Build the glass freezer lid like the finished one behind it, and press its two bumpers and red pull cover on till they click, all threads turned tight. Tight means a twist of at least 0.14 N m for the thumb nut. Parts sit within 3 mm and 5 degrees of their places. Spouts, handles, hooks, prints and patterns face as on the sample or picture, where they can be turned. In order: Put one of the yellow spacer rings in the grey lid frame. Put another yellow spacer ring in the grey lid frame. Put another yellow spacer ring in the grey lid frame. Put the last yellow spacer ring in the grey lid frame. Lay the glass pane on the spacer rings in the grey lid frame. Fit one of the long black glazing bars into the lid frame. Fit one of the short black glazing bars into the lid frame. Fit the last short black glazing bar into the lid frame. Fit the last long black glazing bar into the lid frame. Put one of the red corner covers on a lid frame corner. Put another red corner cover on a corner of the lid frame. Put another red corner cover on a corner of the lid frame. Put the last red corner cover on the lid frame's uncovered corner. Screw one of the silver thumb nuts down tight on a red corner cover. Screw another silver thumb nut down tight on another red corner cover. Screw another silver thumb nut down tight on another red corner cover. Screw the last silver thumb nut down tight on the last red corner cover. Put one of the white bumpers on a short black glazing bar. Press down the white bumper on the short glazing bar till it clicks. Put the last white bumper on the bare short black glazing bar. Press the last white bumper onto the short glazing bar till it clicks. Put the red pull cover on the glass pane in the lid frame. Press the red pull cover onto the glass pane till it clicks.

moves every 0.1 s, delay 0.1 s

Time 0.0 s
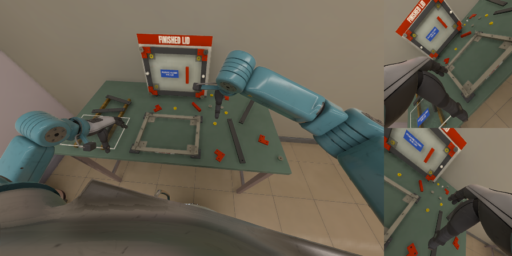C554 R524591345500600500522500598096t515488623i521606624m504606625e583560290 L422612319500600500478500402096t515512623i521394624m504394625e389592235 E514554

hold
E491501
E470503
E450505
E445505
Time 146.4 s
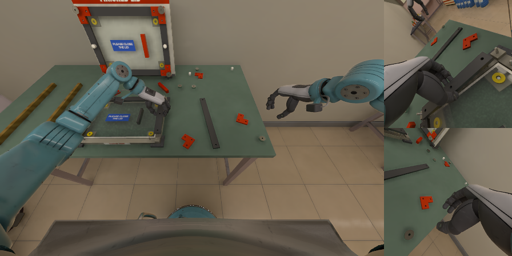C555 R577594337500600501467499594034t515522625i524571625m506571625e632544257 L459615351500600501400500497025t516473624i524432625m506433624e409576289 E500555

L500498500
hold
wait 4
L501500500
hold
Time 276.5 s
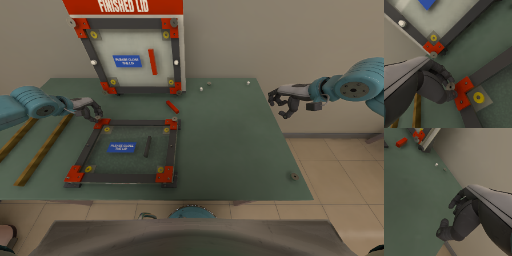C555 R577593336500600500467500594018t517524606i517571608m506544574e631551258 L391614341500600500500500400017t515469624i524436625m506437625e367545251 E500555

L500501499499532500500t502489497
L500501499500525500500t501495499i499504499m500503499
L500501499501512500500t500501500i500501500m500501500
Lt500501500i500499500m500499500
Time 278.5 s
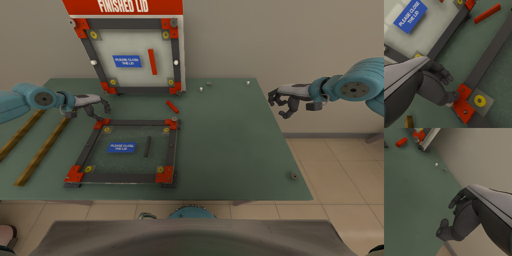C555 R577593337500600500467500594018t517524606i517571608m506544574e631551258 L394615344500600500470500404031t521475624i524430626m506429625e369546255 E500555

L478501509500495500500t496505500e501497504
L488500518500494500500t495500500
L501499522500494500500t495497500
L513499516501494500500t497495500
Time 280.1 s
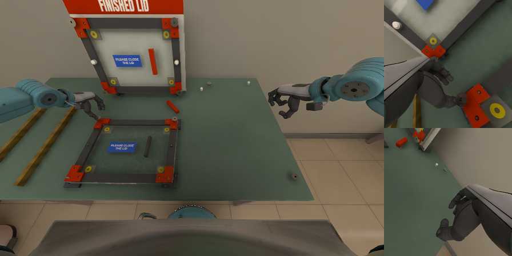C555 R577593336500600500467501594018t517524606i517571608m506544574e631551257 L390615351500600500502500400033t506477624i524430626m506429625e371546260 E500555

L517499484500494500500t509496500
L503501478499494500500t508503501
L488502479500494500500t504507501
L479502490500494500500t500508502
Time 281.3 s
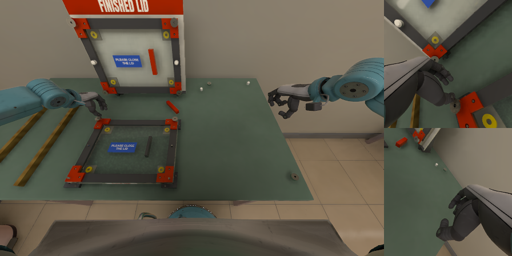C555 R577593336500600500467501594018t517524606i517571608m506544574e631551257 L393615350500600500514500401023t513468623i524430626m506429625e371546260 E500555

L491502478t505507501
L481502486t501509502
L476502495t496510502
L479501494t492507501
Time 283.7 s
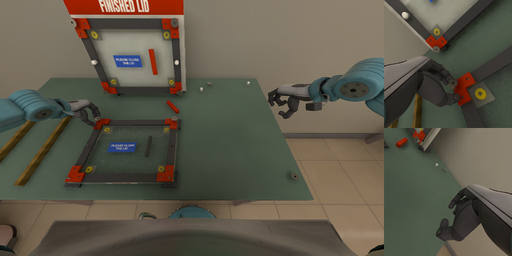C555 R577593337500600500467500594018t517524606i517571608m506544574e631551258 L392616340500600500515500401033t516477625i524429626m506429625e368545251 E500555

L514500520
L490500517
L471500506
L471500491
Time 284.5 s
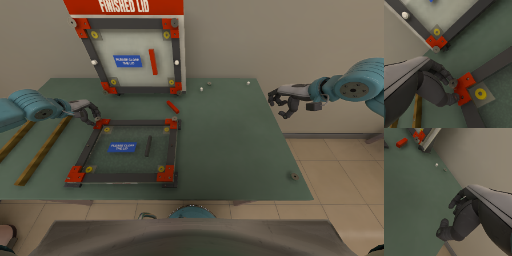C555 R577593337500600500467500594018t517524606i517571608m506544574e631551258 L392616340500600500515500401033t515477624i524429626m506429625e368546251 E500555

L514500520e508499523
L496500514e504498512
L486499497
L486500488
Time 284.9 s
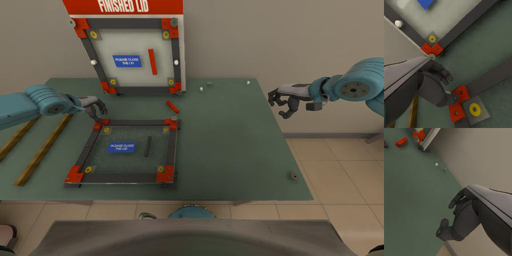C555 R577593336500600500467501594018t517524606i517571608m506544574e631551257 L393616343500600500515500401033t515477624i524430626m506429625e369545255 E500555

Lt500499500
hold
hold
hold
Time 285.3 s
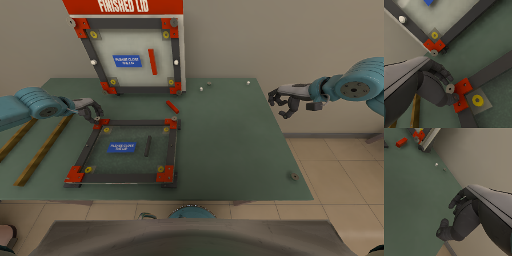C555 R577593336500600500467500594018t517524606i517571608m506544574e631551257 L391615342500600500515500401032t515477624i524430626m506429625e368545253 E500555

L498500499
L497500499t500497500i500504500m500503500
Lt500495500i500506500m500505500
L499500499i500507500m500505500
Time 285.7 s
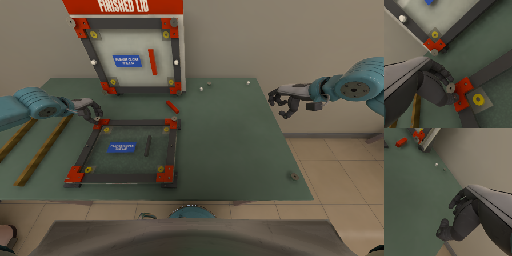C555 R577593336500600500467500594018t517524606i517571608m506544574e631551257 L390615341500600500515500401027t515474624i524433626m506432625e368545253 E500555

Lt500496500i500507500m500505500
Lt500501500i500507500m500505500
Li500502499m500505500
Lm500505500
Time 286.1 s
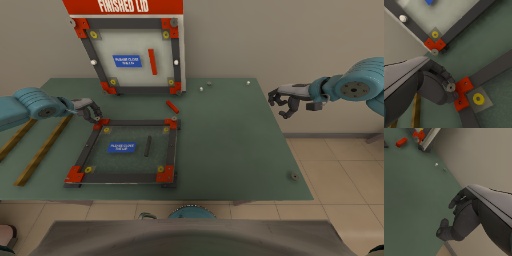C555 R577593336500600500467500594018t517524606i517571608m506544574e631551257 L390615341500600500515500401021t515474625i524438626m506437626e368545252 E500555

Lt500493499i499506499m500502499
Lt501483496i499511498m500506497
Lt502476492i498514495m500510494
L500501500500501500500t501481494i498511496m500508496
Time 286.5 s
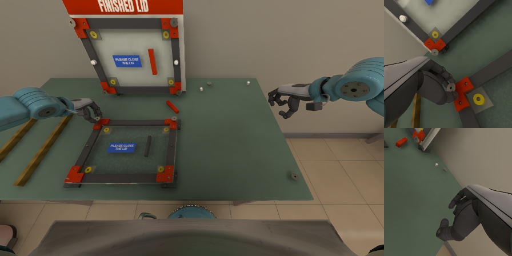C555 R577593336500600500467500594018t517524606i517571608m506544574e631551257 L390615341500600500515500401017t516471624i525440626m506439625e368545252 E500555

L500501500500508500500t501482495
L500500499500515500500t501480494i497512496m499509497
L500500499499522500500t502477492i497513495m499510496
L500501499499527500500t501475491i497515494m499511495
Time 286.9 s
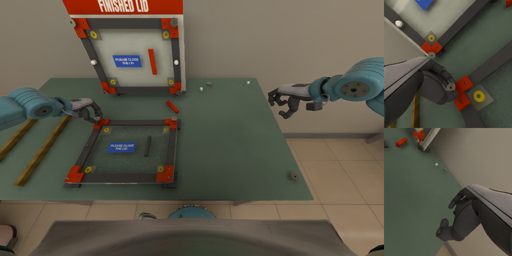C555 R577593336500600500467500594018t517524606i517571608m506544574e631551257 L390615341500600500495500400016t518471624i524439626m506439625e367544251 E500555

L500501500500529500500t499476491i497516494
L499501500500529500500
L499501500500529501500t496476491m500509496
L500501499500528501500
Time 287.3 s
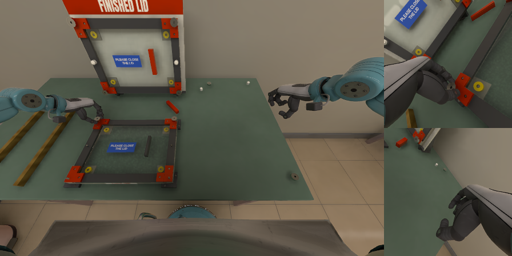C555 R577593336500600500467500594018t517524606i517571608m506544574e631551257 L390615342500600500456500410015t523470624i524438626m505442624e368545254 E500555

L500501499500522500500t491476491i497518493m501506497
L500500500500491500500
L500500500t489477491
hold
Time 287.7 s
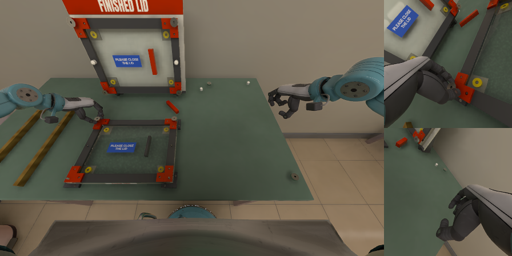C555 R577593336500600500467500594018t517524606i517571608m506544574e631551258 L390615342500600500455500411016t521470624i523438626m506441624e368545254 E500555

hold
Lt490476491
Lt494487496i499510497m500504498
Lt500499500i500501500m500501500
Lt500501500i500499500m500499500
L499500500500501500500t500501500i499498500m500498500
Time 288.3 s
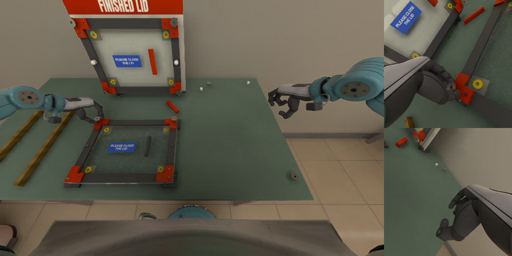C555 R577593336500600500467500594018t517524606i517571608m506544574e631551257 L390615342500600500455500411019t522472624i523437626m506440625e368545254 E500555

Lt499501500i499498500m500498500
Lt499502500i500498500m500497500
Lt497505500i500493499m500493500
Lt495505500i501494499
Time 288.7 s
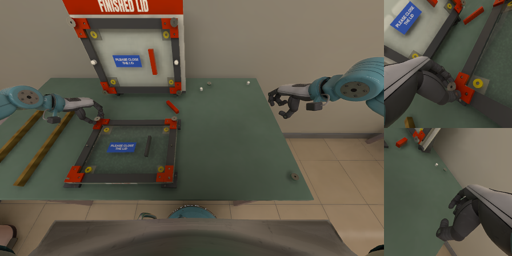C555 R577593336500600500467500594018t517524606i517571608m506544574e631551258 L390615342500600500454500411025t521475624i523433626m506435625e368545254 E500555

Lt495502500i501497499
Lt496499500m500498501
L501495500500499500500
L502485499500498500500
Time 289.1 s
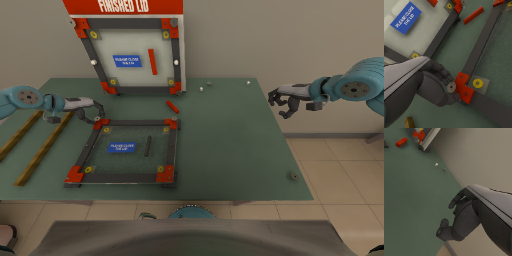C555 R577593336500600500467500594018t517524606i517571608m506544574e631551257 L390615341500600500455500411031t516476624i524430625m506431625e368545253 E500555

L509476495500494500500t499501500i500499500m500499500
L522475489500488500500
L533480483500484500500m500499500
L540489479500483500500
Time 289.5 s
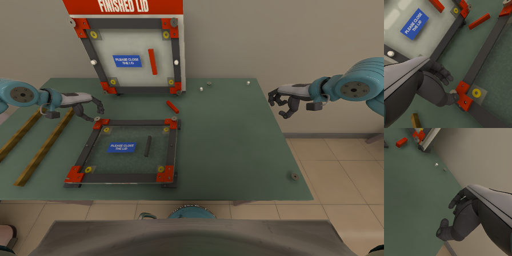C555 R577593336500600500467500594018t517524606i517571608m506544574e631551258 L398605337500600500469500405032t515477624i524430625m506430625e366542248 E500555

L542494478500483500500
L543496478500482499500
L543496479500482499500
L542496479500482499500
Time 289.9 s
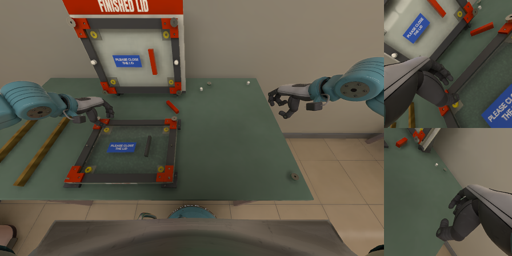C555 R577593336500600500467500594018t517524606i517571608m506544574e631551258 L416603328499600500493500400032t515477624i524429625m506430625e367543250 E500555

L539497480500484499500e509502525
L534498482500486500500e509500527
L528498486500490500500e510502525
L522498489
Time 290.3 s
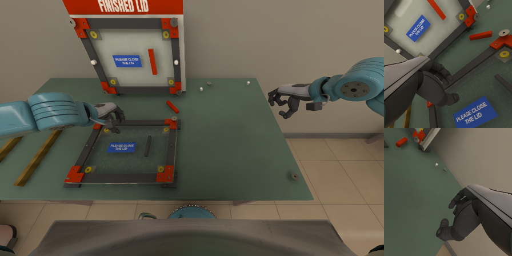C555 R577593336500600500467500594018t517524606i517571608m506544574e631551257 L431602321499600500513500401032t515477624i524429625m506430626e370544260 E500555

L514499492
L506500496
hold
hold
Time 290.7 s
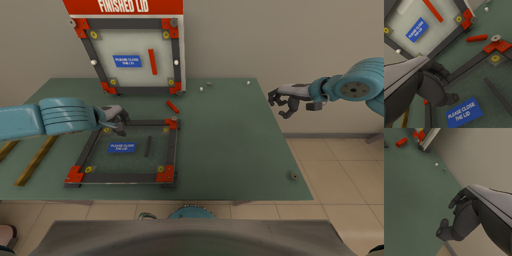C555 R577593336500600500467500594018t517524606i517571608m506544574e631551258 L434602319500600500514500401032t515477624i524429625m506430626e372545263 E500555

L500500500
hold
B501499493
B504497481
B507494466
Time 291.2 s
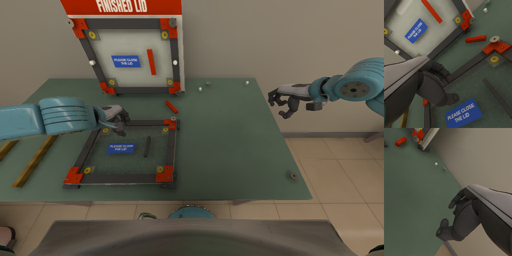C555 R577593337500600500467500594018t517524606i517571608m506544574e631551258 L435602319500600500514500401032t515477624i524429625m506430626e372545263 E500555

B509492453
B510491443
B512489435
B513488430
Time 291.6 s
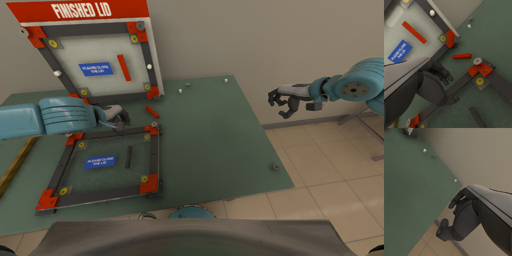C555 R577593337500600500467500594018t517524606i517571608m506544574e631551258 L435602319500600500514500401032t515477624i524429625m506430625e372545263 E500555

B513488428
B512488430
B512489435
B511491443
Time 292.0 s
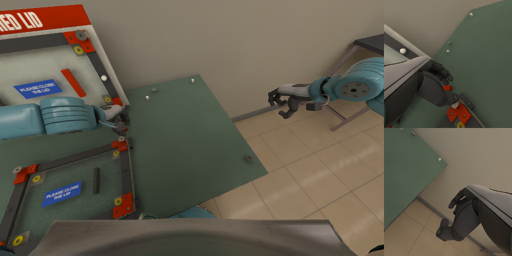C555 R577593336500600500467500594018t517524606i517571608m506544574e631551258 L434602319500600500514500401032t515477624i524429625m506430625e372545263 E500555

B509493453
B506494465
B503496479
hold
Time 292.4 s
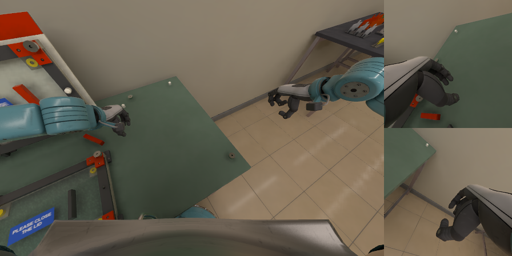C555 R577593336500600500467500594018t517524606i517571608m506544574e631551257 L434602319499600500514500401032t515477624i524429625m506430625e372545263 E500555

hold
L495501511 B500500500
L491501524
L487502536
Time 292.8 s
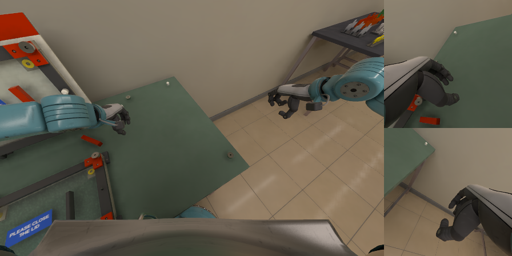C555 R577593336500600500467500594018t517524606i517571608m506544574e631551258 L433602324500600500514500401032t515477624i524429625m506430626e372545264 E500555

L483502543
L482503546
L482503547
L482502547e511499517
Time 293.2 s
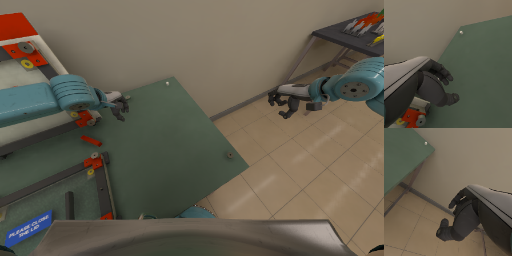C555 R577593336500600500467500594018t517524606i517571608m506544574e631551258 L425603342500600499514499401032t515477624i524429625m506430626e375545269 E500555

L481502548501499500500e512498518
L481502548e515499521
L481503548
L482502548
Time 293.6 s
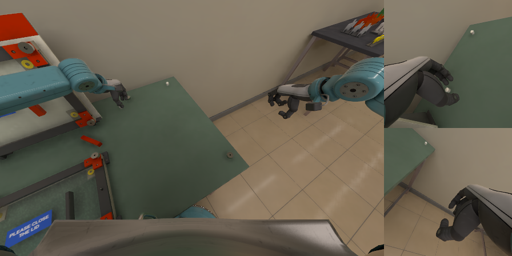C555 R577593336500600500467500594018t517524606i517571608m506544574e631551258 L417604363500600499515499401032t515477624i524429625m506430626e381545277 E500555

L482503547
L482507545
L484512542
L488521532
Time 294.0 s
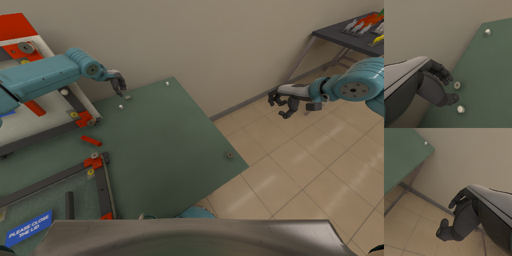C555 R577593337500600500467500594018t517524606i517571608m506544574e631551258 L409607381501600500515499401032t515477624i524429625m506430626e392548288 E500555

L493527520
L496526509
L499520503
L500512500
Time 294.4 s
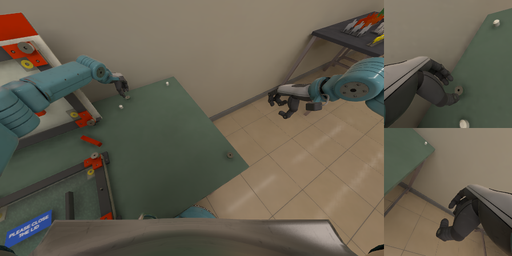C555 R577593336500600500467500594018t517524606i517571608m506544574e631551258 L407617387500600500515500401032t515477624i524429625m506430626e399554292 E500555

hold
hold
hold
L501502501
L502506502
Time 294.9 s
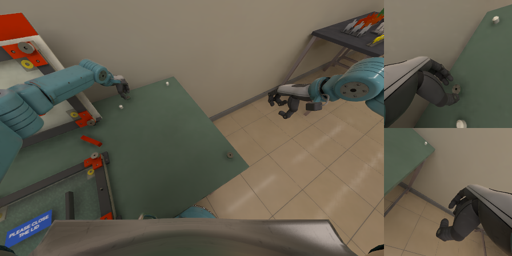C555 R577593337500600500467500594018t517524606i517571608m506544574e631551258 L407618387500600500515500401032t515477624i524429625m506430626e399554292 E500555

L502509501
L501510500
L500508500499499501500
L500505500t500497500i500502500m500503500
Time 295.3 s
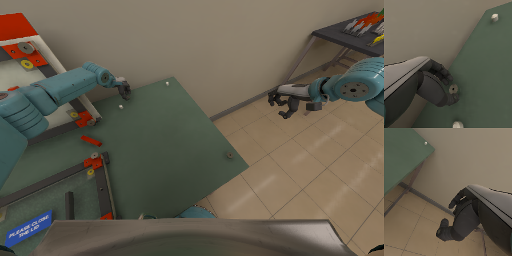C555 R577593337500600500467500594018t517524606i517571608m506544574e631551258 L407622387500600500515500401032t515477624i524429625m506430626e402556293 E500555

L500503500500500500500t500495500i500504500m500505500
Lt500495500i500504500m500506500
L500501500t500495500i500505500m500506500
Lt500496500i500505500m500506500
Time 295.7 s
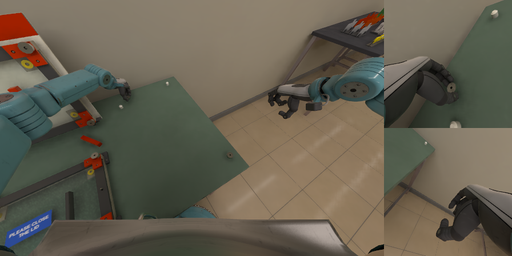C555 R577593337500600500467500594018t517524606i517571608m506544574e631551258 L407623387500600500515500401023t515472624i524433625m506435626e402557293 E500555

Lt500496500i500505500m500506500
Lt500498499i500501500m500502499
Lt501492498i499502499m500503498
Lt501487496i499504498m500504497
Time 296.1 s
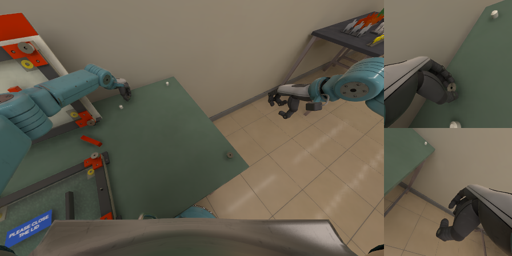C555 R577593337500600500467500594018t517524606i517571608m506544574e631551258 L407623387500600500515500401019t515472625i524437626m507438626e402557293 E500555

Lt501486496i499505498m499506497
L500493500i499506498e497493500
L500481500m500507498
L501468495500499500500
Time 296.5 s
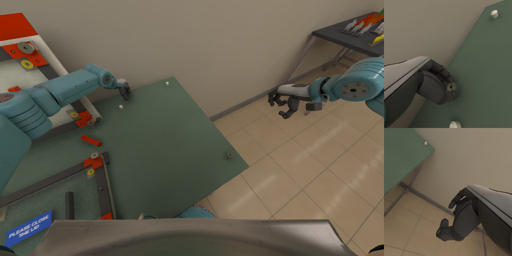C555 R577593336500600500467500594018t517524606i517571608m506544574e631551257 L407621387500600500515500401017t515470624i524436625m506438625e401554293 E500555

L504460487500498500500
L509463476500498500500
L515476463500498500500
L518488454499497500500e470488475
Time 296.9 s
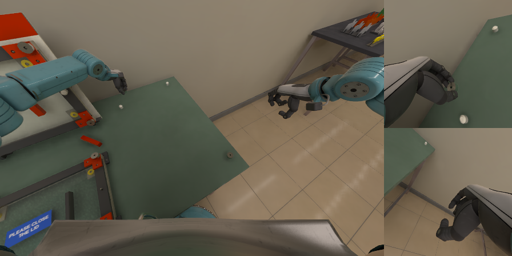C555 R577593336500600500467500594018t517524606i517571608m506544574e631551258 L410607380499600500518500402017t515470624i524436625m507438626e389547286 E500555

L519494451499497500500e474491475
L520496451499497499500e479495478
L520498450499497499500e482498479
L520499450e485499481
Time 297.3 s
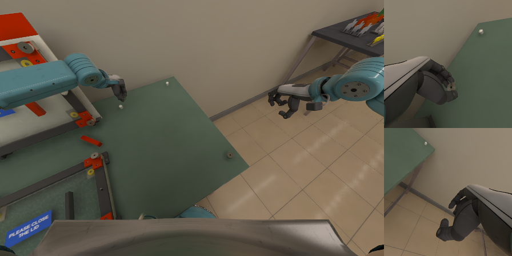C555 R577593336500600500467500594018t517524606i517571608m506544574e631551258 L419604360500600500522500402017t515470624i524436625m507438626e380544276 E500555

L520498450499498500500e488499484
L520498451499497500500e490501486
L519498451499497500500e493501489
L518498455499498500500e496500493
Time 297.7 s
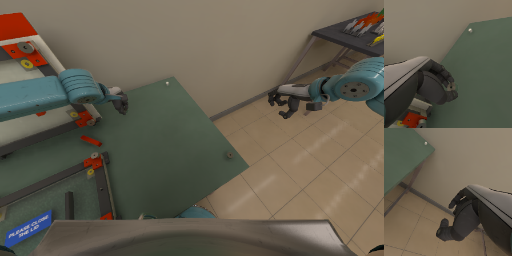C555 R577593336500600500467500594018t517524606i517571608m506544574e631551258 L426603342499600500525501403017t515470624i524436625m507438626e376544271 E500555

L516499460499498500500e497500496
L513500467
L510499475
L506499484
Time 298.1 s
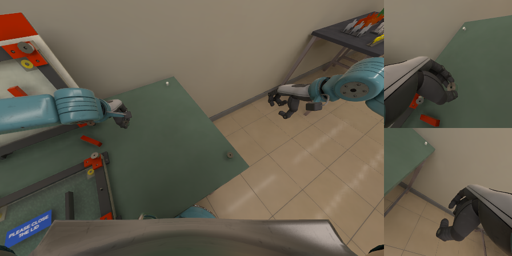C555 R577593336500600500467500594018t517524606i517571608m506544574e631551257 L434602323499600500528500404017t515470624i524436625m507438626e375545268 E500555

L503500493
hold
hold
hold
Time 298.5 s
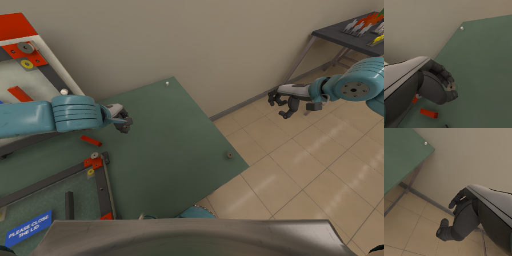C555 R577593336500600500467500594018t517524606i517571608m506544574e631551258 L435602320499600500528500404017t515470624i524436625m507438626e375545268 E500555

B499500501
B492498507
B479495519
B464491533
B453488543
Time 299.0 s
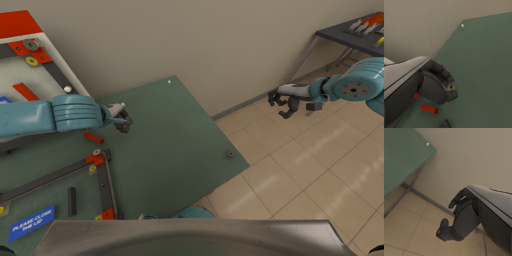C555 R577593336500600499467501594018t517524606i517571608m506544574e631551256 L435602320499600499528499404017t515470624i524436625m507438626e374545263 E500555

B447486548
B445486549
B449487547
B457489540
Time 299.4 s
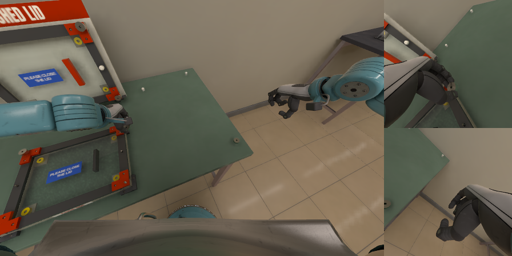C555 R577593336500600500467501594018t517524606i517571608m506544574e631551257 L435602321499600500528500404017t515470624i524436625m507438626e374545263 E500555

B469492529
B484496515
B492499508
B487501512
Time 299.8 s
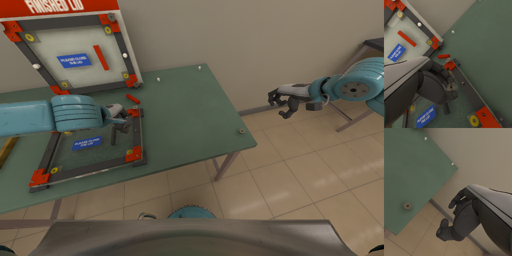C555 R577593337500600500467500594018t517524606i517571608m506544574e631551258 L435602321499600500528500404017t515470624i524436625m507438626e374545269 E500555

B472501524
B457501537
B447500546
B443500549
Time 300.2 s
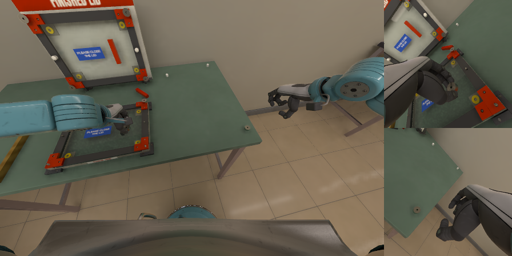C555 R577593336500600500467501594018t517524606i517571608m506544574e630551257 L435602320499600500528500404017t515470624i524436625m507438626e374545263 E500555

B444500548
B450500543
B460500535
B474500524
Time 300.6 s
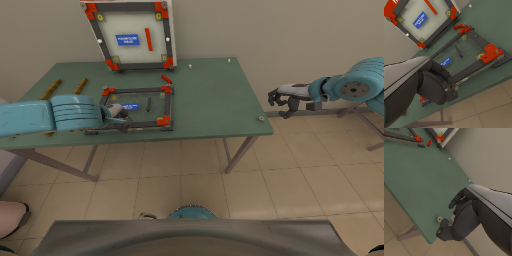C555 R577593337500600500467500594018t517524606i517571608m506544574e630551258 L435602321500600500528500404017t515470624i524436625m507438626e374545265 E500555

B489500510
hold
hold
hold
